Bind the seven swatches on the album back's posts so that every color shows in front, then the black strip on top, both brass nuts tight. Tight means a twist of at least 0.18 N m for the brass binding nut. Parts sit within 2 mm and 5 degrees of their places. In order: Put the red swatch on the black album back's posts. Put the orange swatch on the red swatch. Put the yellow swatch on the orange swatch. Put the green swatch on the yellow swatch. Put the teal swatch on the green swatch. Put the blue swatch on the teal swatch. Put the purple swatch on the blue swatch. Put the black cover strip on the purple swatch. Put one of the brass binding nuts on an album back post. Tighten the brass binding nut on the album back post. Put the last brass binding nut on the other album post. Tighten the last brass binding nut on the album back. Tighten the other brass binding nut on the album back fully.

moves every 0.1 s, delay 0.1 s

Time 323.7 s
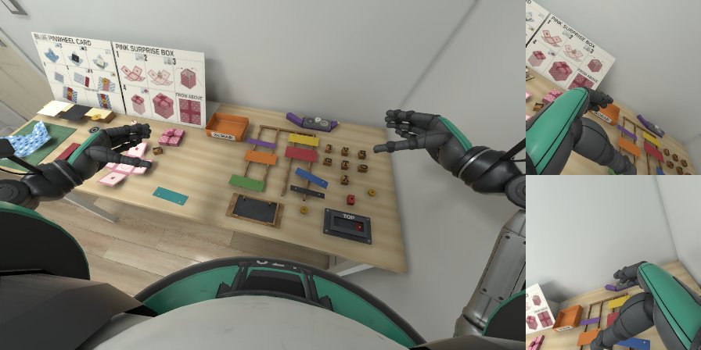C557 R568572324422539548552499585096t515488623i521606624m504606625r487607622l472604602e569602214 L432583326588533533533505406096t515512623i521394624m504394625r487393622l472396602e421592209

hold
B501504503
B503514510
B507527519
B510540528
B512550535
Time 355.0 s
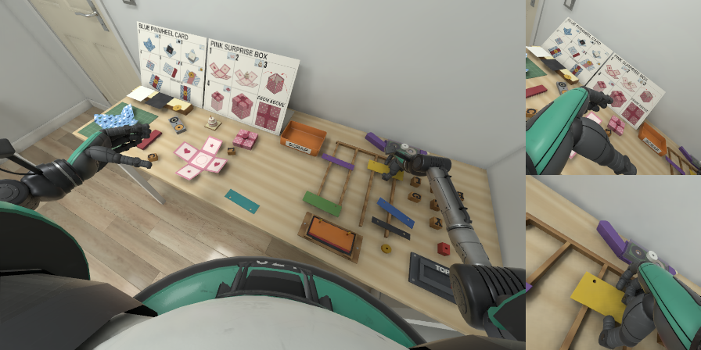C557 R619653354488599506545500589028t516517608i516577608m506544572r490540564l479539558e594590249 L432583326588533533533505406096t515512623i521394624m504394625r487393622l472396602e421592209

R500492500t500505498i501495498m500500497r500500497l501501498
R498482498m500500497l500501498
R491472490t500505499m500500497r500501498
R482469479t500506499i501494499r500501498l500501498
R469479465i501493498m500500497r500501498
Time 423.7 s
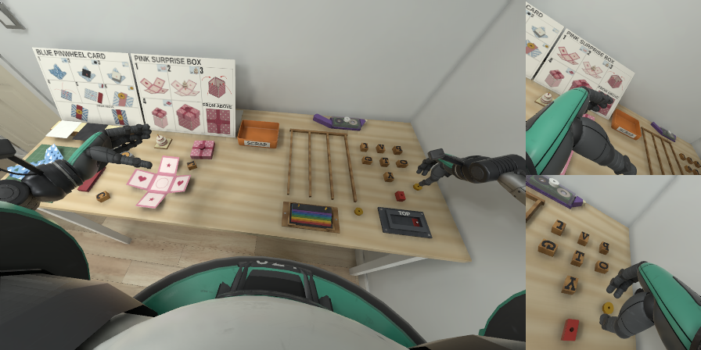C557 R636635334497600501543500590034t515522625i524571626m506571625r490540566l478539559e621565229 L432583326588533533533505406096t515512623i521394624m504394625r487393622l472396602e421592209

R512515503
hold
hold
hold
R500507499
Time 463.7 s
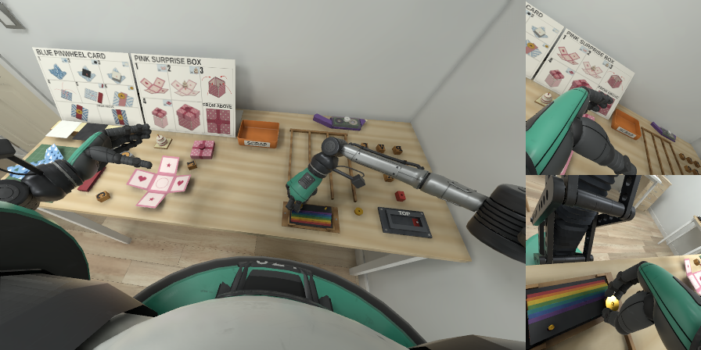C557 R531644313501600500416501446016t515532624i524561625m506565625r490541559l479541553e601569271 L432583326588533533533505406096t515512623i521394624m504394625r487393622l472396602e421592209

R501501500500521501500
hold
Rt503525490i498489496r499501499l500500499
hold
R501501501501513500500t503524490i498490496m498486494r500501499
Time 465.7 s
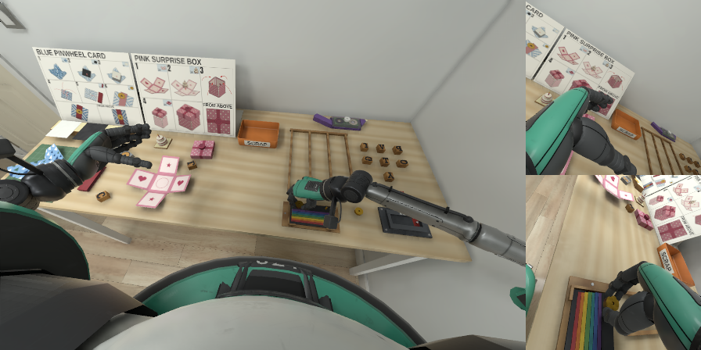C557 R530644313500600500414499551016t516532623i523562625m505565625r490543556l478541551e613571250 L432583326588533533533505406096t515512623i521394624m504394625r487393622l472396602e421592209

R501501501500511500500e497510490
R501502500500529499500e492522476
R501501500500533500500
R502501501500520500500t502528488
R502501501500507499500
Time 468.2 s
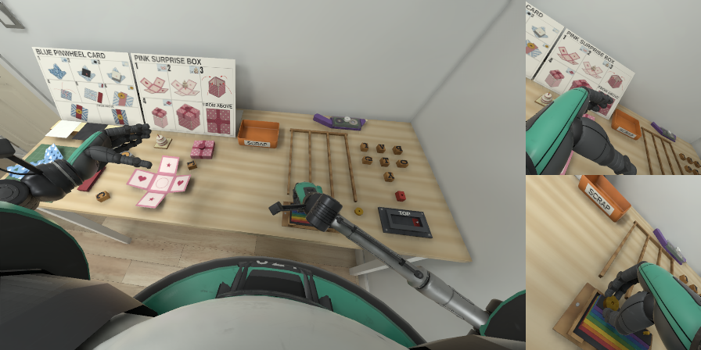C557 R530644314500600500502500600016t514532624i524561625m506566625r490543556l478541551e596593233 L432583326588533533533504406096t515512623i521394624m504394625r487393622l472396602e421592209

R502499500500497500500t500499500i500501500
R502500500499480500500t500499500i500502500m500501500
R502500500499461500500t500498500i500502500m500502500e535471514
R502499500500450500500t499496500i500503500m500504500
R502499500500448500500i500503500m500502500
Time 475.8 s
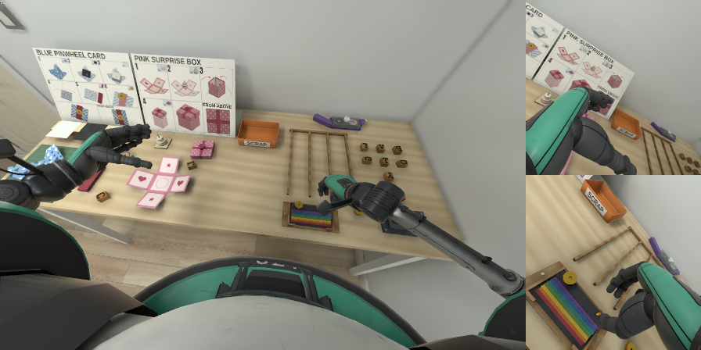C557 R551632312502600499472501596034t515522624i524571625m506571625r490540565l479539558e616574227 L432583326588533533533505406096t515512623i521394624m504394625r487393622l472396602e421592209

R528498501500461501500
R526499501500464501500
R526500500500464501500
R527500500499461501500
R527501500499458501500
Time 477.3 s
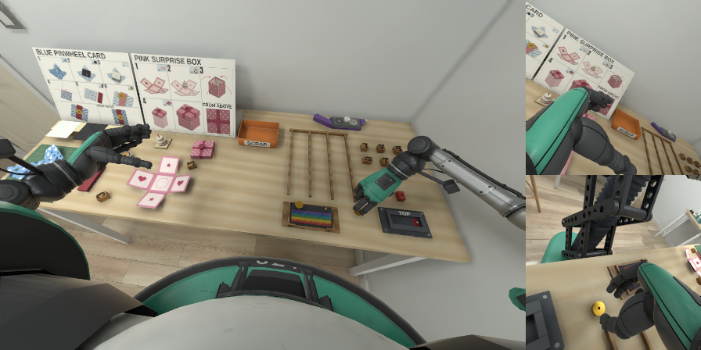C557 R583640311500600500416500446034t515523624i524571625m506571625r490540566l479539559e615568250 L432583326588533533533505406096t515512623i521394624m504394625r487393622l472396602e421592209

R501513500500508500500e500502498
R501518500500509500500e500502498
R502520500500508500500
R500517500500505500500
R500514500
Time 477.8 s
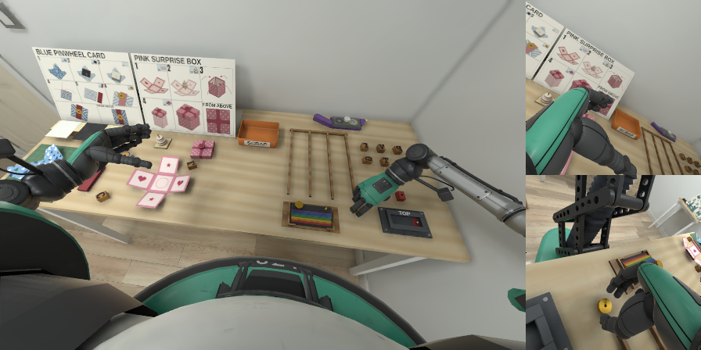C557 R583647311500600500410500455034t515523624i524571625m506571625r490540566l479539559e614569249 L432583326588533533533505406096t515512623i521394624m504394625r487393622l472396602e421592209

R500508500
hold
hold
hold
Rt500504500i500495500m500496500
Rm500495500
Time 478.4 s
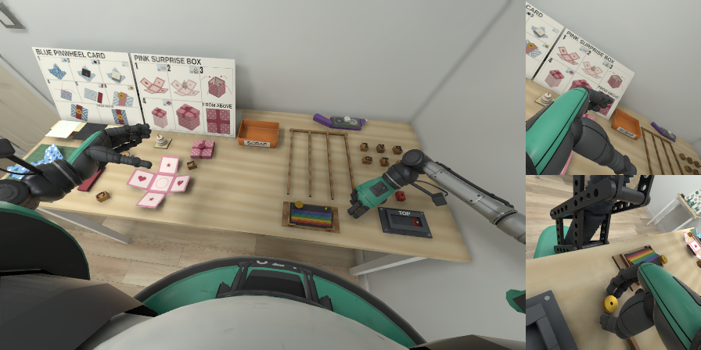C557 R583651311500600500410500457033t515523624i524571625m506571625r490540566l479539559e613571250 L432583326588533533533505406096t515512623i521394624m504394625r487393622l472396602e421592209

Rt500504500i500495500m500495500
Rt500503500i500495500m500495500
Rt500503500
Rt500503500m500499500
Rt501508498i499496499m500496498
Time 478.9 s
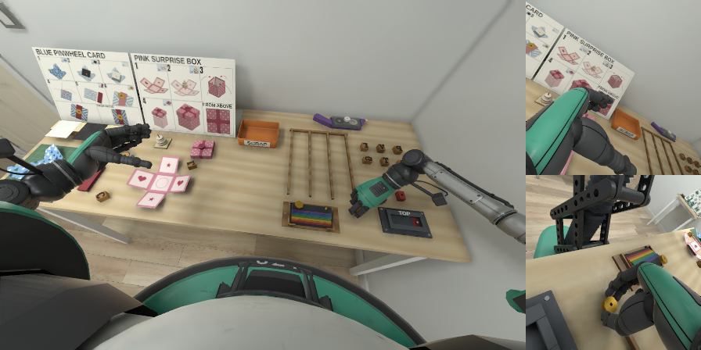C557 R583651311500600500410500457022t515527624i524564626m506565626r490540566l479539559e613571250 L432583326588533533533505406096t515512623i521394624m504394625r487393622l472396602e421592209

Rt502520494i499490497m500490496r500500497l500501498
Rt503527490i498487495m500486494l501500497
Rt501519494i499490497m500489496r500500497l501500497
Rt501513496i499494498m499492497r500500497l501501497
Rt501512496i499495498m499493497r500500497l500500498
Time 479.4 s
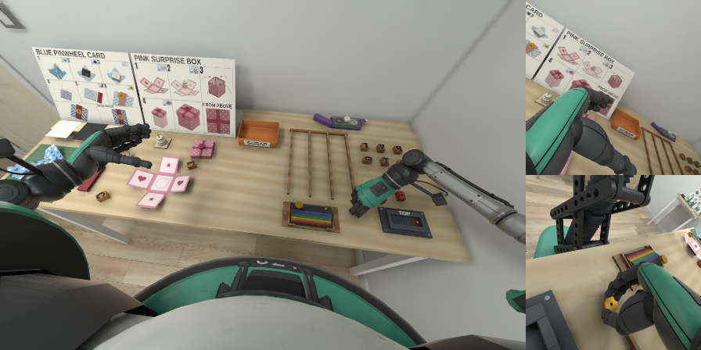C557 R583651311500600500410500457018t515530624i524561625m507564625r490540563l479539556e613571250 L432583326588533533533505406096t515512623i521394624m504394625r487393622l472396602e421592209

R500497500t501510497i499496498m499494497r500500497l500500498
R500489500t501509498i499496499m500494498r500500497l500500498
R500478500t501510497l500501498
R499464500t501513497i499495499m500493498r500501498l500501498
R494458500500494500500t501512496
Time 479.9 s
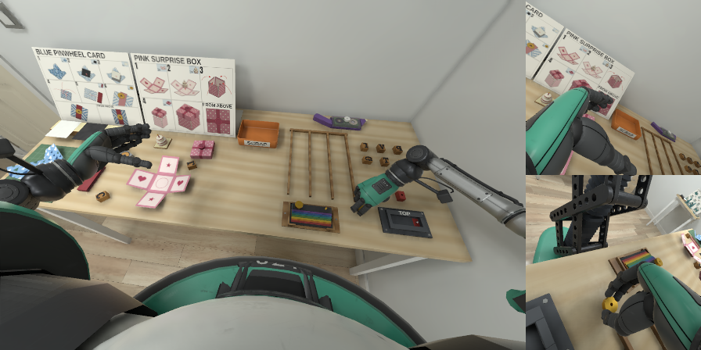C557 R583645311500600500410500457019t515529624i524562625m506564625r491540558l479540553e615569249 L432583325588533533533504406096t515512623i521394624m504394625r487393622l472396602e421592209

R484463499500478500500t501514496i499493498m500491497r499501499l500501499
R472475498499464500500t501515496r499501499l500501499
R464487498499456500500t501516495i499492497m500490496
R460496498499454500500i499492498r500501499l500501499
R459500498499453500500t501515496i499493498m499491496r500501499e474503537
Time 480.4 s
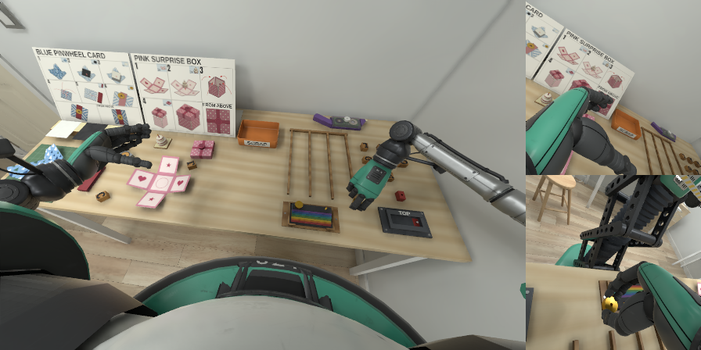C557 R571631310500600500442500418018t515529624i524561625m506563625r490541557l478541551e613567255 L432583326588533533533505406096t515512623i521394624m504394625r487393622l472396602e421592209

R459502498500453499500t501514496i499494498r500502499e476491541
R460505498500454499500t501513496i499495498m500492497e476482543
R462510497499455500500t501512497e473481541
R468514498499459500500m500493498e471482537
R477514499500467500500i499495499e475485528
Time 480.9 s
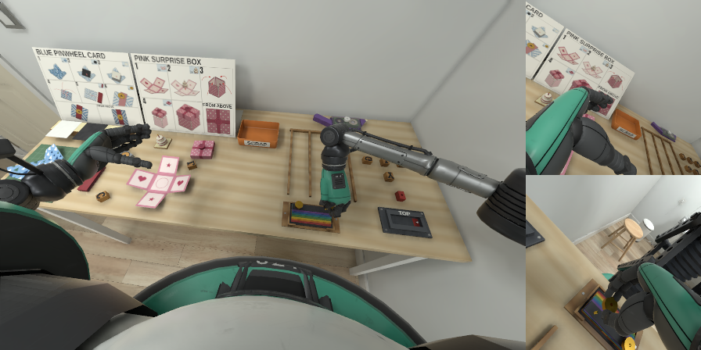C557 R551634309500600500521500402018t515529624i524561625m507563625r490543556l478542551e600564276 L432583326588533533533504406096t515512623i521394624m504394625r487393622l472396602e421592209

R489509499500482500500e486492515
R497502499i499496499
Rt501510498m500494497
Rt501506499i500498500m500495498
R502501501m500496498r500500501l500499501
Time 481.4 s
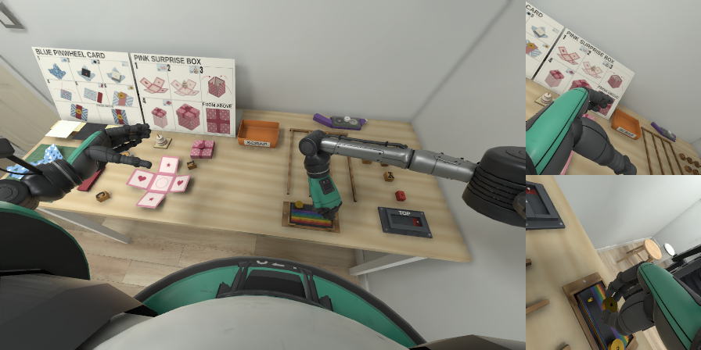C557 R547637308500600500542500409019t515529624i524561625m506563625r490543556l478542551e593559283 L432583325588533533533505406096t515512623i521394624m504394625r487393622l472396602e420592209

R508502503t500506499i500499500r500499501l501499501
R513503505t500505499m500497499r500499502l501499502
R516504505t500504499r500499502
R513504505r500499502l500499502
R508504502r500499502
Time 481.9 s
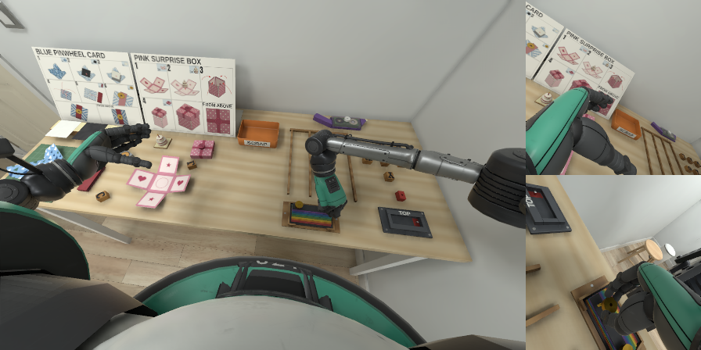C557 R552639310500600500542500409020t515528624i524562626m506564626r490542558l479541553e595559282 L432583325588533533533505406096t515512623i521394624m504394625r487393622l472396602e421592209

R502505501l500500502
R500506500
R499505500
R500503500t500505499
hold
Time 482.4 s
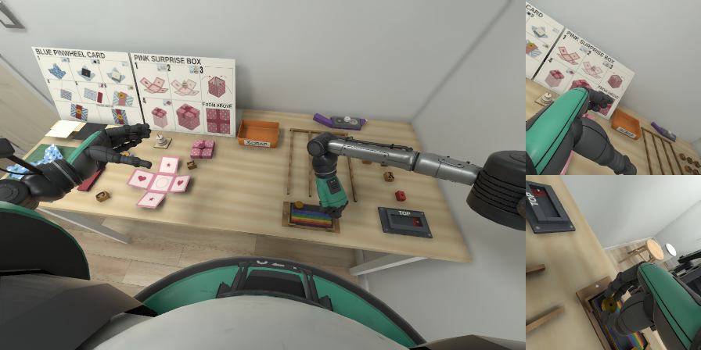C557 R553642311500600500542500409020t515528624i524562626m506564626r490541560l478541555e595560282 L432583325588533533533504406096t515512623i521394624m504394625r487393622l472396602e421592209

hold
hold
hold
R500502500t500503499m500498499
R501504499500503500500t500501500i500499500m500499500
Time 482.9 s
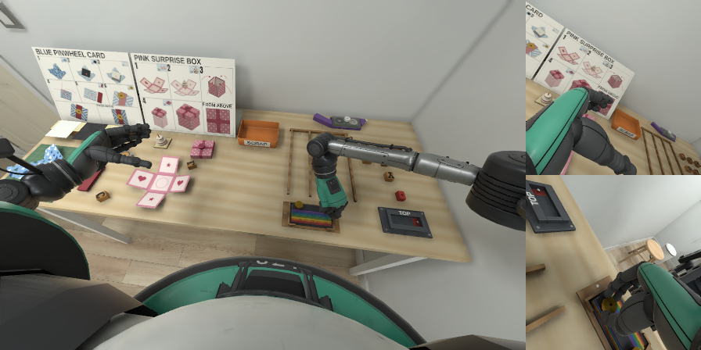C557 R553642311500600500542500409020t515528624i524562626m506564626r490541560l478541555e595560282 L432583325588533533533505406096t515512623i521394624m504394625r487393622l472396602e421592209

R501504498500523500500
R500502498500544500500t500501500
R501501498500556500500e520504481
R501500499501559501500
R500500499501559501500
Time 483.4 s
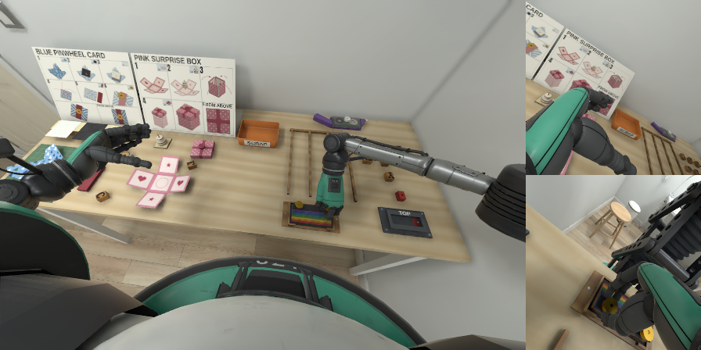C557 R553643310501600500482500402022t514526625i524561626m506564626r490541560l478541555e599563277 L432583325588533533533504406096t515512623i521394624m504394625r487393622l472396602e421592209

R500500499500559501500t501503500
R500499499500559501500e532495463
R500499500501560501500t502503499
R499499500501560501500t501503499m500498499
R499499500501558501500
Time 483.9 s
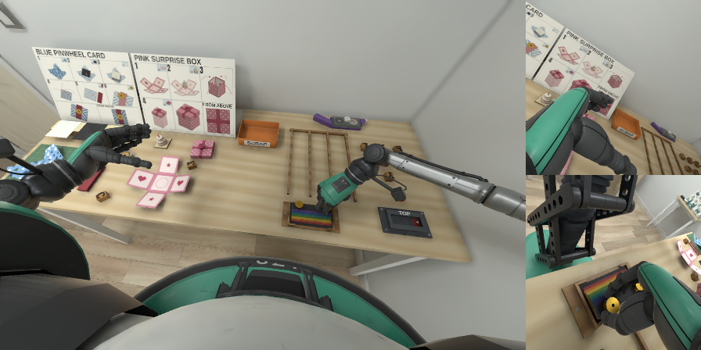C557 R553643310501600499406501466020t515528625i524561626m507565626r490541560l478541555e614562260 L432583325588533533533504406096t515512623i521394624m504394625r487393622l472396602e421592209

R500499500501552501500m500497499
R500499501501545500500t501502500m499496499e515485476
R500500501501541500500m499495498
R500500501501540500500m499494498e506499479
R500500500501539501500e502510474
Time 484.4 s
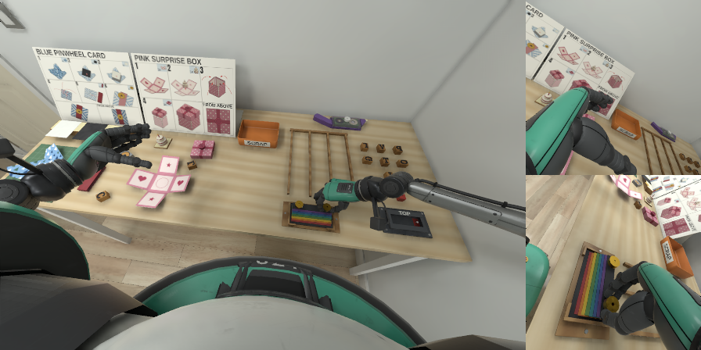C557 R552643310501600499412501547020t516529624i524561626m506566626r490541560l478541555e623556246 L432583326588533533533505406096t515512623i521394624m504394625r487393622l472396602e421592209

R500499500501539500500m500494498e498519472
R500500500501541500500m500493498e492528471
R500500501501545499500t499501500
R501500501502550499500m500492497
R501500502502555499500
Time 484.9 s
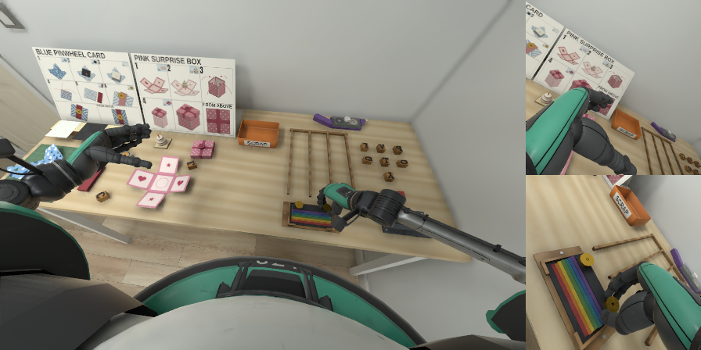C557 R552643310500600498466501594020t516528625i524561626m507565626r490541560l478541555e620566233 L432583325588533533533504406096t515512623i521394624m504394625r487393622l472396602e421592209

R502499501502559499500
R502499501501560499500t499501499
R501499500501560499500m499493497e445547506
R501499500500560499500t499502499m499493497
R500499499500547499500
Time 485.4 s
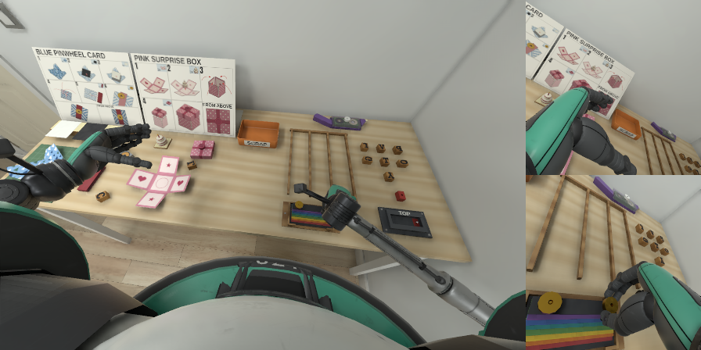C557 R552643311499600501562500578020t516527624i524561626m507563625r490541560l478541555e601589229 L432583326588533533533505406096t515512623i521394624m504394625r487393622l472396602e421592209

R499499498499525499500
Rt499503500
R500500499
Rt499504499
R499499499t499497499i500506500m499501498
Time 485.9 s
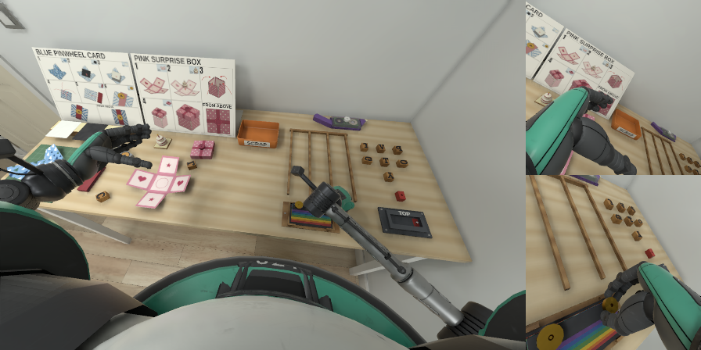C557 R552643311499600500584500554020t516527625i524561626m506563625r490541560l478541555e587597232 L432583326588533533533504406096t515512623i521394624m504394625r487393622l472396602e421592209

R499498499t499495499i500510500m499504498r500500502l500500502
R499498498500487500500t499494500m499505499r500499504l501498503
R500499498500464500500t500497500m500505500r500499505e540479491
R501500498500446500500t500500501m501504501r500499503l501499503
R501500499500439500500m501503501r500500502
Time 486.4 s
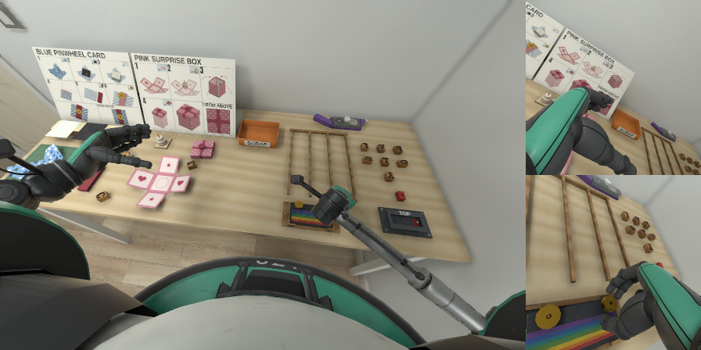C557 R552643311500600500563500578033t515522624i524571626m506569624r490540564l479539558e594594231 L432583325588533533533504406096t515512623i521394624m504394625r487393622l472396602e421592209

R500500499500438500500t500501500
R500499499500438501500m500501501e546445505
R501499499499443501500m500500501
R502499500500451501500
R502499500500457501500
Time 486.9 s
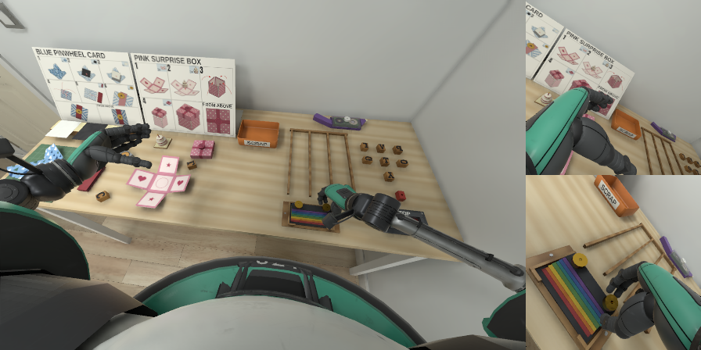C557 R552643310501600499465501593033t515523624i524571626m506571625r490540566l479539559e618570231 L432583325588533533533505406096t515512623i521394624m504394625r487393622l472396602e421592209

R502499500500460501500
R502499501500461501500e505481521
R501499502499462501500
R501499502499461501500
R500499501499456501500
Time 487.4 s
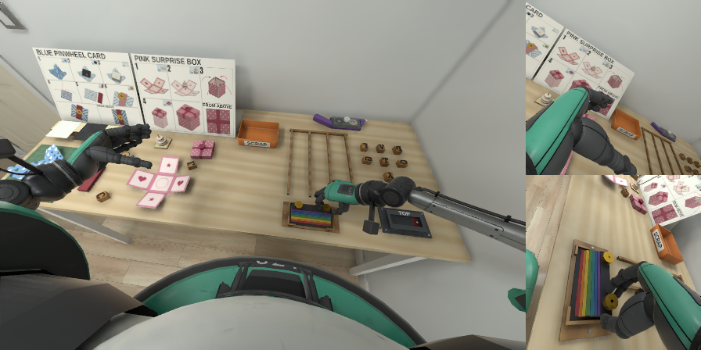C557 R553643310501600500413501549033t515523624i524571626m506571626r490540566l479539559e622560240 L432583326588533533533505406096t515512623i521394624m504394625r487393622l472396602e421592209

R500499501500451501500
R499499501499446501500
R499499501499442500500
R499499501499439500500
R500500501499438500500e469507545
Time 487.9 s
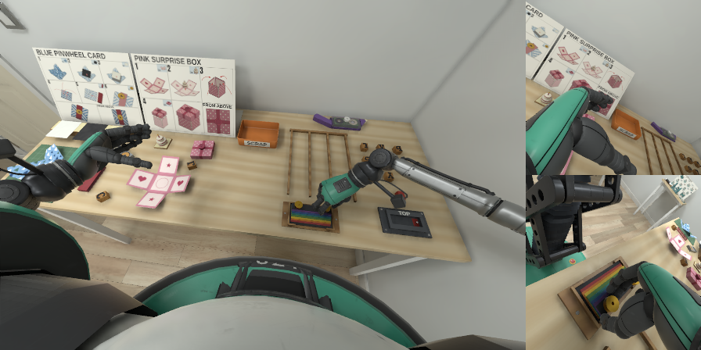C557 R553643310500600501408500460033t515523624i524571626m506571626r490540566l479539559e615565254 L432583326588533533533505406096t515512623i521394624m504394625r487393622l472396602e421592209

R500500501499439499500
R500499501499439498500e469496540
R499499501499438498500
R500499502500438499500
R499500501500439499500e478492523
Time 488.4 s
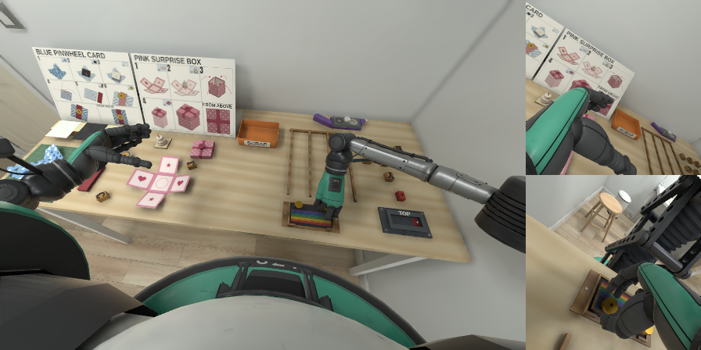C557 R553643310499600500493500400033t515523624i524571626m506571626r490540566l479539559e600566274 L432583325588533533533505406096t515512623i521394624m504394625r487393622l472396602e421592209

R499499501500440498500e483483523
R500498502500458498500
R500499501500481499500
hold
hold
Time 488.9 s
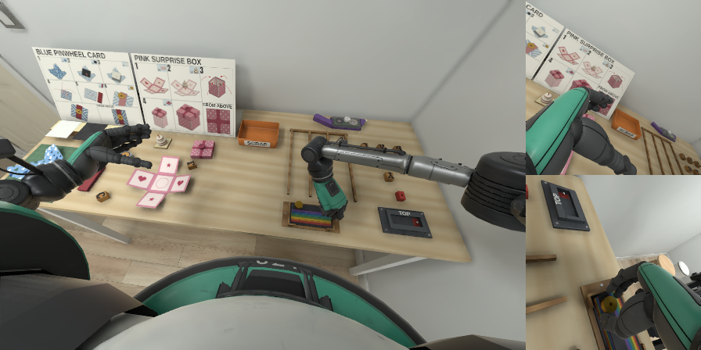C557 R553643311499600500559500419033t515523624i524571626m506571626r490540566l479539559e594561282 L432583326588533533533504406096t515512623i521394624m504394625r487393622l472396602e421592209

Rt500501500i500497500m500498500
R500499501t500505500i500493500m500494500
hold
Rt500504500i500495499m500495499
Rt500504500
